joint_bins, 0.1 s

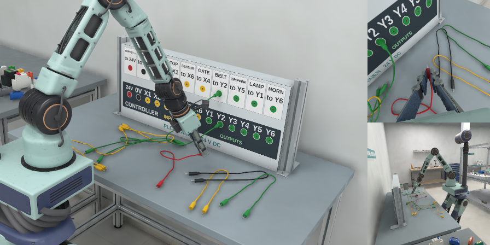R joints 13 29 -13 125 -23 -3 35, 502 -240 84, 42 -28 -86, -56 -83 -1, 11. Torso joints 347. Base. Camera -715 -863 796, 79 46 -41, 52 -85 6

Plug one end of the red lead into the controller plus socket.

114 120 121 138 131 126 127 0 128 128 128 128
